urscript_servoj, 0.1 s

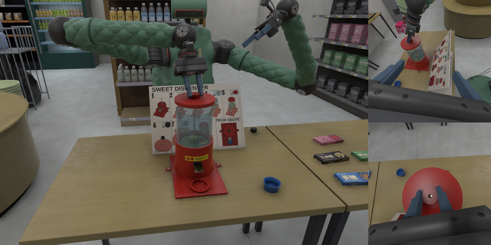R joints 119 52 -108 115 -101 72 65, 794 -228 310, 54 1 -84, 2 -100 0, 31. L joints 68 36 -28 120 -77 85 -29, 631 78 457, 9 -81 -57, -93 14 -34, 110. Torso joints 543. Camera 1517 -506 556, -86 28 -42, 31 95 -1
servoj([2.0811, 0.9050, -1.8798, 2.0124, -1.7714, 1.2531, 1.1325]) # right
rq_move(183) # right
servoj([1.1879, 0.6337, -0.4940, 2.0927, -1.3421, 1.4879, -0.5029]) # left
rq_move(0) # left
set_torso([0.543])

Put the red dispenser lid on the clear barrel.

servoj([2.0742, 0.9075, -1.8817, 2.0164, -1.7802, 1.2496, 1.1355]) # right
rq_move(206) # right
